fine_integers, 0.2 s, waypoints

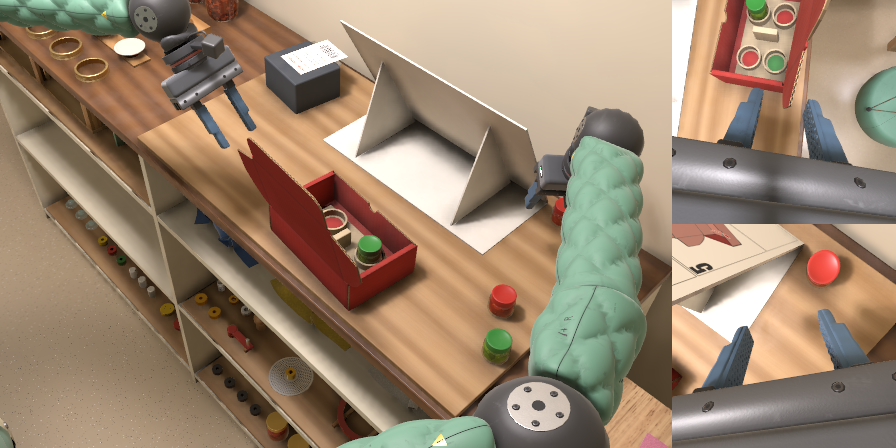R 1030 17 117, 13 37 -92, 87 -49 -7, 64. L 621 319 207, 25 -55 -80, -97 -14 -21, 40. Base. Camera 306 -531 939, 35 60 -72, 87 -50 1
102990,1730,11718,-24716,-14235,-4435,6400,62129,31892,20655,20269,-18867,8598,4025,0,0,0

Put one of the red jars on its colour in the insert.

107727,3238,9998,-23019,-16162,-5104,6400,62087,31904,20680,20262,-18870,8616,4025,-2,4,2
